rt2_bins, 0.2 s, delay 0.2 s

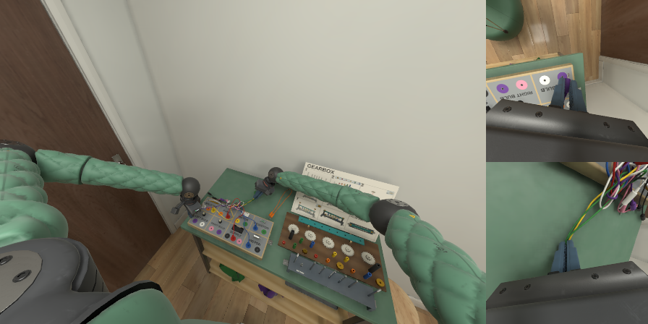R 780 195 21, -21 45 -87, -29 82 50, 3. L 490 452 103, -4 17 -98, 42 90 14, 10. Camera 145 38 827, 72 28 -63, 36 -93 0

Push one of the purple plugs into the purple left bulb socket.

0 127 129 128 128 128 128 255 128 128 125 112 92 142 255
